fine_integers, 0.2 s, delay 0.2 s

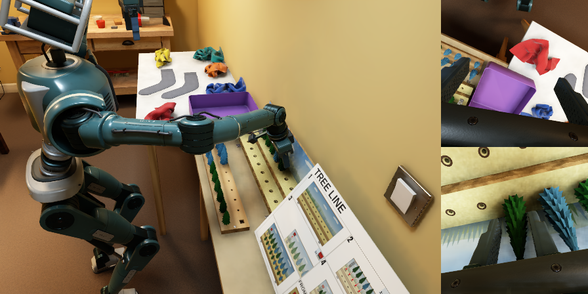R 654 -342 87, 33 -6 -94, 21 98 2, 36. L 269 103 445, 0 0 -100, 0 100 0, 110. Base. Camera 87 -974 758, 35 71 -61, 91 -42 3
65448,-34185,8724,2980,27836,-281,3588,26928,10313,44550,25,-31414,37,11000,0,0,0

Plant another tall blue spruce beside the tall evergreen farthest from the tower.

65146,-34024,9194,2962,27830,-300,3588,26925,10335,44553,25,-31415,39,11000,-6,-6,2
